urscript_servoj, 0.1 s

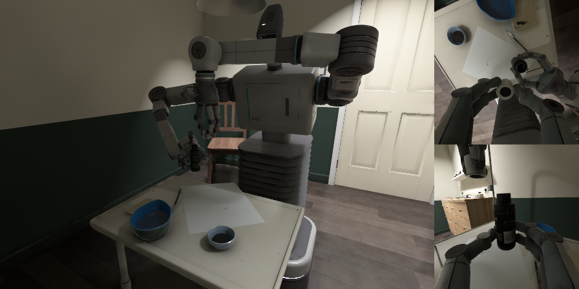R joints 95 72 -119 122 -86 -36 -117, 567 -130 124, 76 65 0, 65 -76 0, 25, tips 0 -23 145, 12 20 146, -12 20 146. L joints 126 9 -90 96 108 -91 154, 559 -87 234, -1 0 -100, -38 -92 0, 19, tips 0 18 145, 12 -17 146, -12 -19 146. Torso joints 111. Camera 1128 276 380, -84 -48 -27, -49 87 -1
servoj([1.6603, 1.2609, -2.0734, 2.1206, -1.5049, -0.6321, -2.0463]) # right
rq_move(204) # right
set_thumb([0.000, -0.023, 0.145]) # right
set_index([0.012, 0.020, 0.146]) # right
set_middle([-0.012, 0.020, 0.146]) # right
servoj([2.2016, 0.1621, -1.5701, 1.6726, 1.8826, -1.5867, 2.6910]) # left
rq_move(217) # left
set_thumb([0.000, 0.018, 0.145]) # left
set_index([0.012, -0.017, 0.146]) # left
set_middle([-0.012, -0.019, 0.146]) # left
set_torso([0.111])

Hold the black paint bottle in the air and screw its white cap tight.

servoj([1.6603, 1.2603, -2.0730, 2.1215, -1.5031, -0.6317, -2.0484]) # right
rq_move(234) # right
set_thumb([0.000, 0.006, 0.131]) # right
set_index([0.012, -0.002, 0.137]) # right
set_middle([-0.012, -0.002, 0.137]) # right
servoj([2.2147, 0.0779, -1.5584, 1.5767, 1.8883, -1.5983, 2.7829]) # left
rq_move(248) # left
set_thumb([0.000, 0.007, 0.141]) # left
set_index([0.012, -0.008, 0.143]) # left
set_middle([-0.012, -0.009, 0.143]) # left
